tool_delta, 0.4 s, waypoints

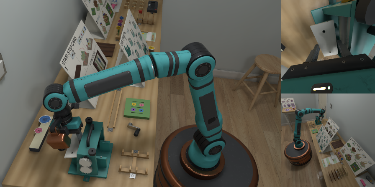R -191 893 673, 25 95 -20, 96 -27 -8, 60. Camera 1783, 6 66 75, 100 -9 0

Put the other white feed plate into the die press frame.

R499491487500500500500
